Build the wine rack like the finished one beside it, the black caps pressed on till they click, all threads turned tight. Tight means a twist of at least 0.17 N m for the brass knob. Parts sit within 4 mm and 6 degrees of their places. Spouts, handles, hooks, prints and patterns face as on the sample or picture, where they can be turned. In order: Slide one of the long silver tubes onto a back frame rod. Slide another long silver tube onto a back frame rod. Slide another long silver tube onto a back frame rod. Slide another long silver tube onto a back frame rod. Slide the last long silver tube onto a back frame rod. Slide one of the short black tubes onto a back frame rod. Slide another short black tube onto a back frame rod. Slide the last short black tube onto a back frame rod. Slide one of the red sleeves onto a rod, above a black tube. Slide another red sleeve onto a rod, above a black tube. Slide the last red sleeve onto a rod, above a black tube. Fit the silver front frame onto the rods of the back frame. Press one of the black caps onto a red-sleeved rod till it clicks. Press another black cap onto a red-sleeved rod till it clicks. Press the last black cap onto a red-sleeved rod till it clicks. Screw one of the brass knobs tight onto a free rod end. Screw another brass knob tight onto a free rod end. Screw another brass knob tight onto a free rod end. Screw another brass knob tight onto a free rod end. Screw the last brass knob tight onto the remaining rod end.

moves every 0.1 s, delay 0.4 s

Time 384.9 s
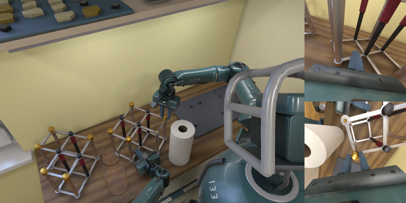C544 R513685417501600500422501563023e585635433 L477723397446529579582500557000e474677293

R500501501499559500500
R499501501499559500500
R499501501499559500500e499497500
R500501501500558500500
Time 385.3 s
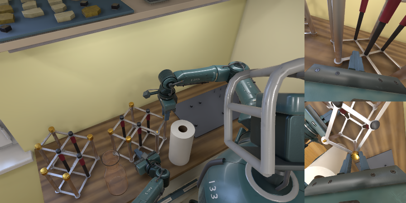C544 R513685417501600500494500600023e585635433 L477723397446529579582500557000e474677293

R500501501500559500500
R500501501499559500500
R499500501499559500500
R499500501499559500500
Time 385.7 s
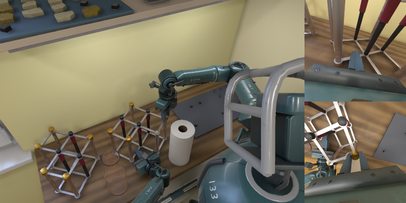C544 R513685417501600500570499572023e585635433 L477723397446529579582500557000e474677293

R499500501500559500500
R499500501500559500500
R499500501500557500500e500498500
R499500501500549500500
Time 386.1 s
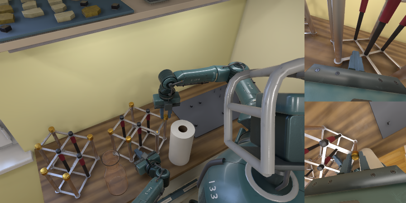C544 R513685417501600500600499495023e585636433 L477723397446529579582500557000e474677293

R499500501500537500500
R499500501500521500500
hold
hold
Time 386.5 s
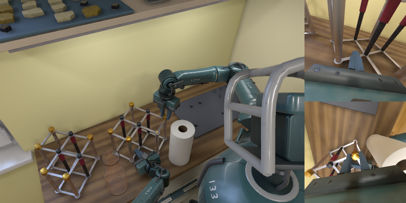C544 R514685417501600500567499426023e585636433 L477723397445529578582500557000e475677293

hold
R499500501500500500513
hold
hold
